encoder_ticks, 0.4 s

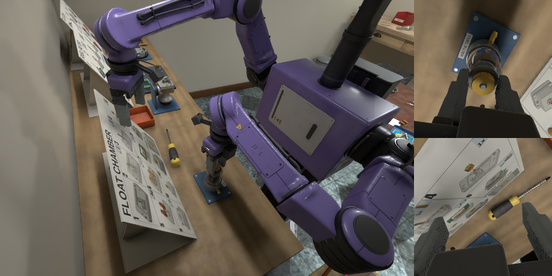R joints 149 -1 2 73 27 -91 68, 575 -224 232, 0 0 -100, -62 -79 0, 94. L joints 90 17 100 104 -44 -124 -129, 400 -24 110, 0 0 -100, 98 17 0, 36. Torso joints 679. Base. Camera 658 273 603, -41 -58 -70, -86 50 9
3748,2034,2073,2876,2356,1010,2819,94,3073,2242,3188,3234,1549,633,580,36,679,0,0,2048

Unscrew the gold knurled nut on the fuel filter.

3748,2034,2073,2877,2355,1012,2818,94,3175,2253,3093,3235,1554,763,1032,20,680,0,0,2048
